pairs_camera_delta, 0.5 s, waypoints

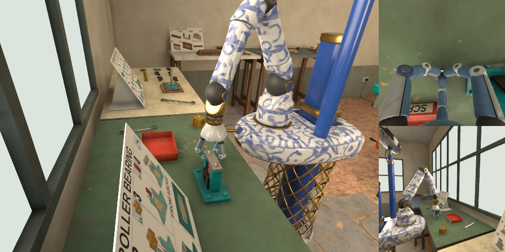R 83 119 853, -1 89 45, -42 41 -81, 8, tips 0 -11 131, 9 7 132, -11 7 133. Base. Camera 508, 2 -89 -46

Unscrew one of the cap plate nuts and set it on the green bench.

position x=-1 y=+10 z=+5 rotation rx=-0.1 ry=-0.3 rz=+0.1 thumb thumb_x=+0 thumb_y=-1 thumb_z=+0 index index_x=+0 index_y=+0 index_z=+0 middle middle_x=-1 middle_y=+0 middle_z=+0 | base forward=+0 left=+0 turn_left=+0.0
